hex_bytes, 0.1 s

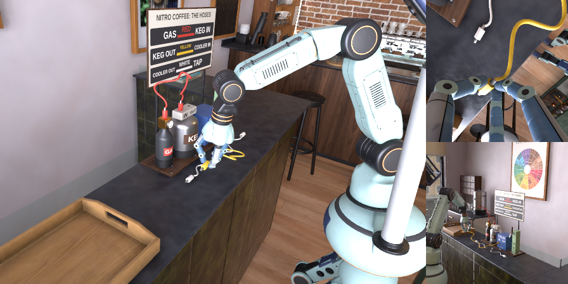R 40 487 795, -9 99 8, 91 12 -39, 8, tips 0 -25 146, 5 1 147, -5 2 147. Base. Camera 1538, 4 46 89, 100 -9 0

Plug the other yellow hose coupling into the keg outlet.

8EA80272586B929705D29800800800800800800800800800800800800
